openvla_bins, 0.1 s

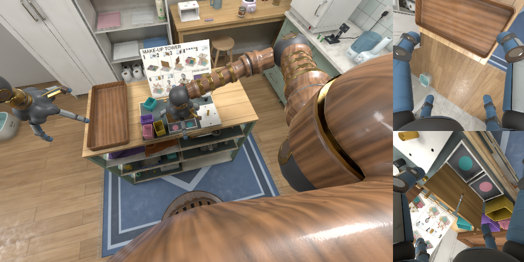R -94 -105 914, -10 10 99, -97 21 -12, 181, tips 0 -100 179, 145 0 158, 0 101 179, -144 0 159. L -585 -73 693, -19 13 97, 96 25 15, 195, tips 0 110 179, 110 0 179, 0 -110 179, -110 0 179. Camera 1729, -1 -48 -88

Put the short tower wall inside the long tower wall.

128 125 122 128 128 128 230 128 131 128 128 128 128 128 125 128 128 128 128 128 128 128 128 128 128 255 128 128 128 128 128 128 128 128 128 128 128 128
